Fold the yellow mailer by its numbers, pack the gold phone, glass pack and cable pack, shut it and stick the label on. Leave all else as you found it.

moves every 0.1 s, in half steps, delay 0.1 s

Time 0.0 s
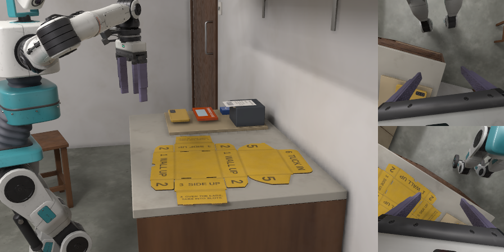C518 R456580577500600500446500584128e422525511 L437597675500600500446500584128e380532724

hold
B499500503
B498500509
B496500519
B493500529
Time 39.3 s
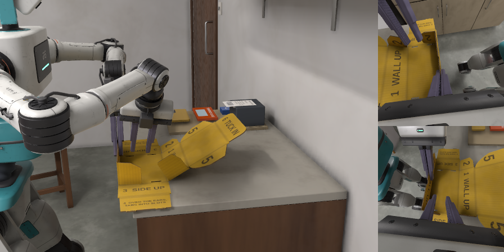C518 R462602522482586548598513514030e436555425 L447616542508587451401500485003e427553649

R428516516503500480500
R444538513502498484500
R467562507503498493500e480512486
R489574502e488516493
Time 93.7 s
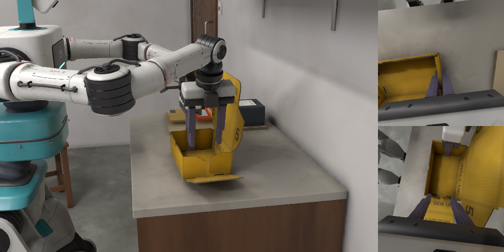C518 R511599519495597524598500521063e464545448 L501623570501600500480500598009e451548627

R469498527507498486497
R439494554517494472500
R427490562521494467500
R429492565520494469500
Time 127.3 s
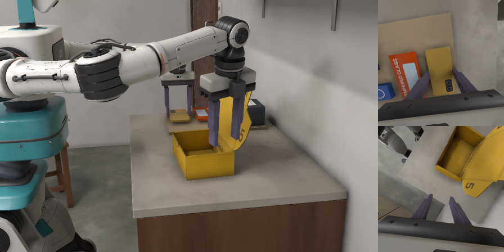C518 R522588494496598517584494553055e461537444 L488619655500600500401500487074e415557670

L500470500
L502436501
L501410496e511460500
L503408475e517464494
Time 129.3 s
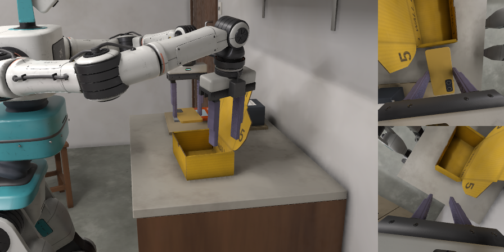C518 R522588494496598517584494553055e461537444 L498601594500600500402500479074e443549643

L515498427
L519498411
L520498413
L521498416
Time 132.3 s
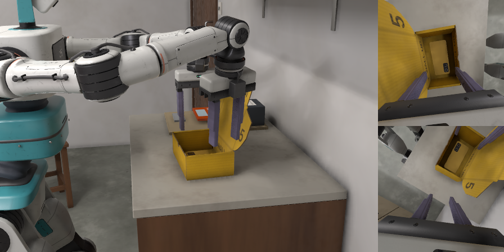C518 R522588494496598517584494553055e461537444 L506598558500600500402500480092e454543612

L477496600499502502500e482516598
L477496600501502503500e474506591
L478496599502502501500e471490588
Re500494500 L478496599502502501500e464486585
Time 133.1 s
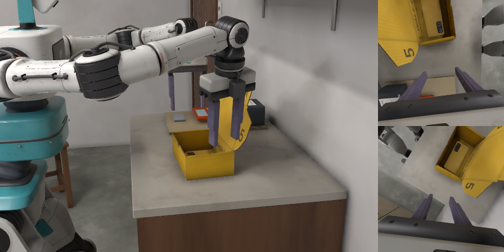C518 R522588494496598517584494553055e461536444 L499596602500600500401500483092e440543648

L525498599
L529498599500502500500
L531496599500502500500
L532496597
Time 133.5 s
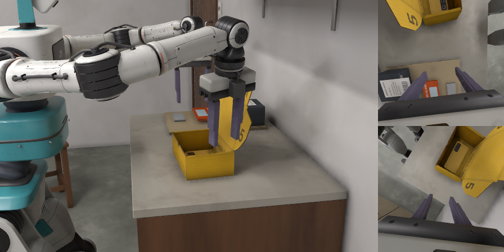C518 R522588494496598517584494553055e461536444 L505595627500600499401500484092e436542653

L532498597502502501500
L532498597
L532502597501502498500
L532512591
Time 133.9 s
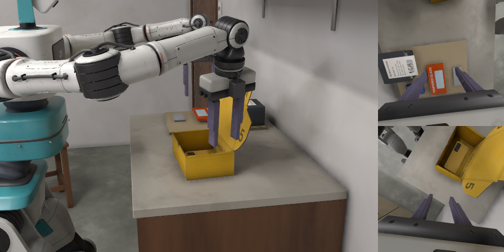C518 R522588494496598517584494553055e461536444 L511595646499600499401499486092e438541651

L522544566503502499500
L514568537
L507552515503502499500
L503518503
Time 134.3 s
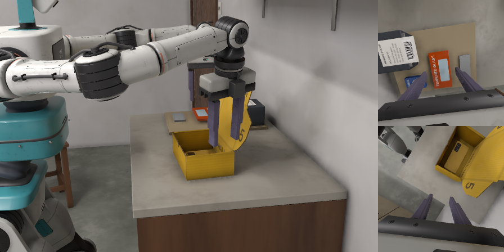C518 R522588494496598517584494553055e461536444 L514605656499600500401499487092e440544648

hold
hold
L500526500
L502548501
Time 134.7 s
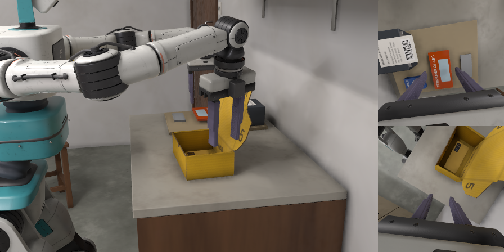C518 R522588494496598517584494553055e461536444 L514609656500600500401500487092e440545649

L502554501
L500546500
L498536499
L500524500
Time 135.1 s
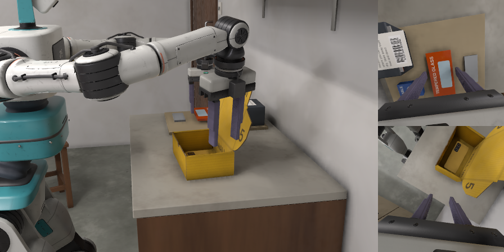C518 R522588494496598517584494553055e461536444 L514618656500600500401500487092e440550649

L500514500
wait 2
L500498500500500500496
hold
L502500501500500500496
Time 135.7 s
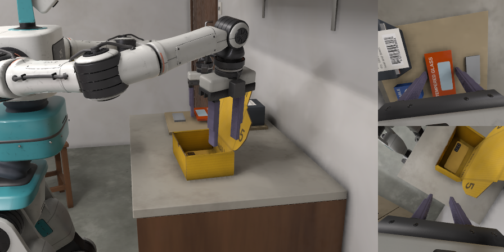C518 R522588494496598517584494553055e461536444 L514619656500600500401500487092e440551649

hold
L500500500500500500496
hold
L500500500500500500496
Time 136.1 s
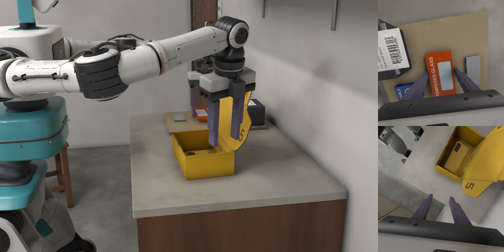C518 R522588494496598517584494553055e461536444 L515619656500600500401500487085e440551648

hold
L500500500500500500496
hold
hold
L500500500500500500496
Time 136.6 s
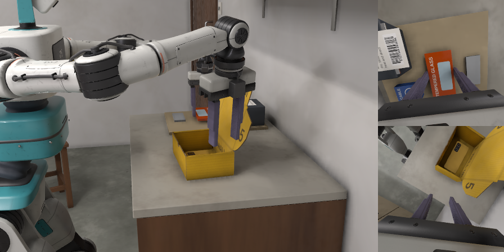C518 R522588494496598517584494553055e461536444 L515619656500600500401500487078e440551648

L500500500500500500496
L500500500500500500505
hold
L500498500
L500488500
L500470500
L501436498
L498410493
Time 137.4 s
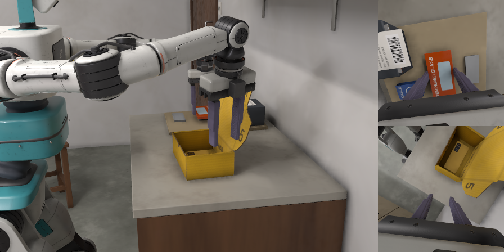C518 R522588494496598517584494553055e461536444 L515615656500600500401500487078e440547649

L492408471
L484428445499498502500
L479464419499496502500
L475494401500496500500
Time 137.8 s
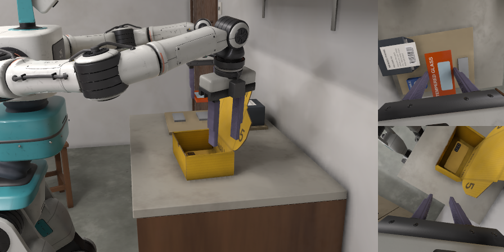C518 R522588494496598517584494553055e461536444 L512597647500600500401500486078e438541651

L473508396500496500500
L473510396497496501500
L474510394497496501500
L475510395497496501500
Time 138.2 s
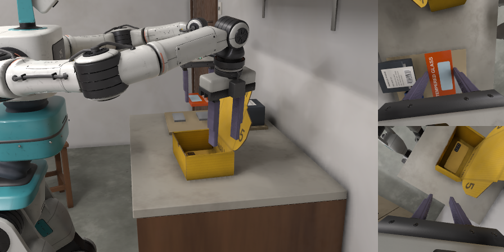C518 R522588494496598517584494553055e461536444 L506599622500600501402500483078e438544651

L475508397499496502500
L473510396499496502500
L473510396500496500500
L476508404498496499500
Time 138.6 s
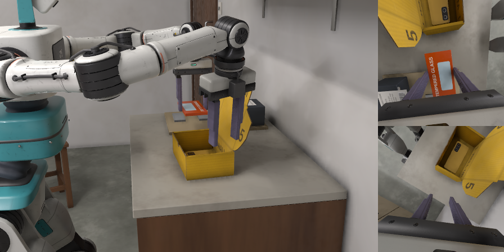C518 R522588494496598517584494553055e461536444 L501601602500600501402500480078e442546645

L486504441
L494502481
hold
hold
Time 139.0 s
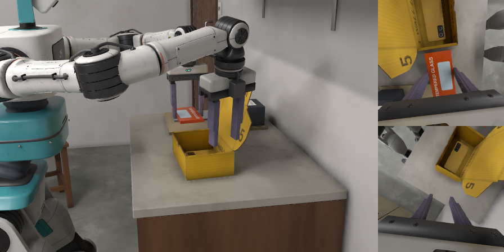C518 R522588494496598517584494553055e461536444 L498602591500600500402500478078e444546642

L511498459
L520498418
L523500400
L522500401
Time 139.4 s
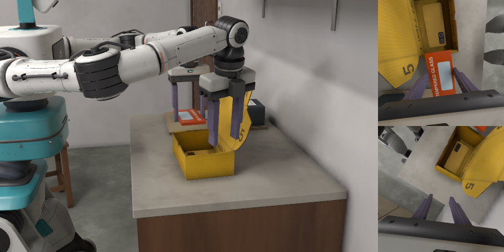C518 R522588494496598517584494553055e461536444 L501601580499600500402499479078e450545630

L521500405
L521500405
L521500403
L522502406
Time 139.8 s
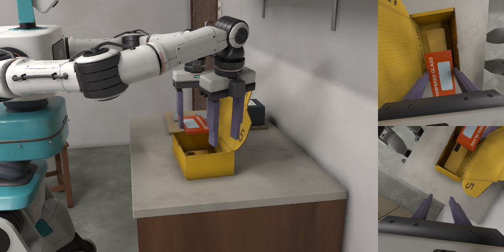C518 R522588494496598517584494553055e461536444 L505602559499600500402499478078e454544609

L519522420
L514548439
L508574467
L504584491
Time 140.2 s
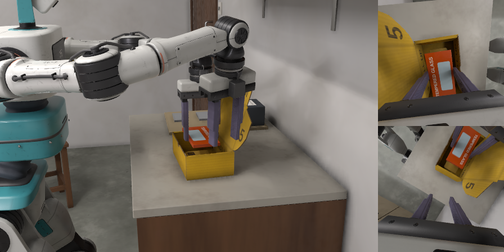C518 R522588494496598517584494553055e461536444 L509609543500600500402500479078e454547593

L500568500
L500540500500500500512
L500516500
hold
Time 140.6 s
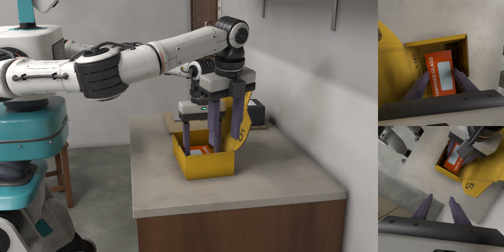C518 R522588494496598517584494553055e461536444 L509621542500600500402500479078e454552593

hold
hold
hold
L500466500
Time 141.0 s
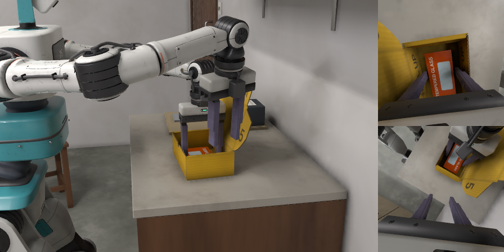C518 R522588494496598517584494553055e461536444 L509621542500600500402500479090e454552593

L499430502500498500496
L500406506498486495500
L496404518495476492496
L489428551493470491500
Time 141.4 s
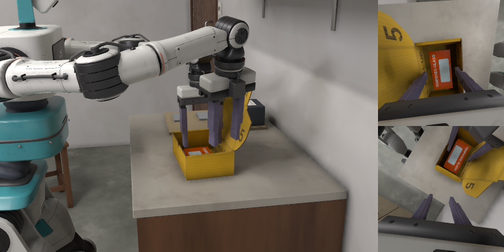C518 R522588494496598517584494553055e461536444 L509603544504600498405503469086e455544599

L482460583493468491496
L477484600492470493500
L475494606492472493496
L476498609494472493500
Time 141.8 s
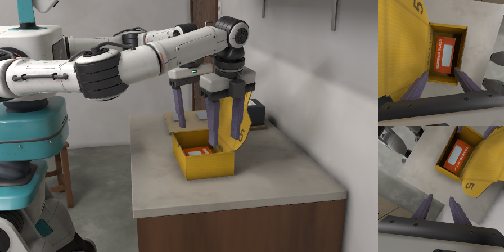C518 R522588494496598517584494553055e461536444 L504597564512599494415508448086e451544627

L476498609494472493500
L476498609494472493496
L476498609494472493500
L485498608494470493496
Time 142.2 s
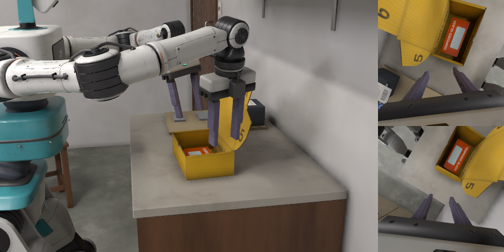C518 R522588494496598517584494553055e461536444 L499596591521597492430509429075e439546650

L498498608495470492500
L518498607495472492496
L531498606495472492500
L540498603495472492496
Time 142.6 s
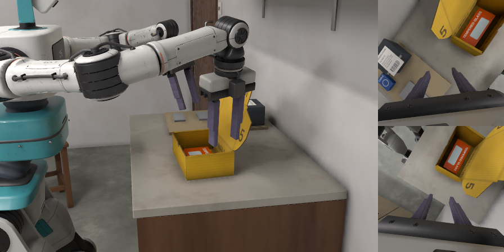C518 R522588494496598517584494553055e461536444 L502595611529596493446510416070e426547663

L545498602495472492500
L545498602495472492500
L545498602495472492500
L546498600495470490500
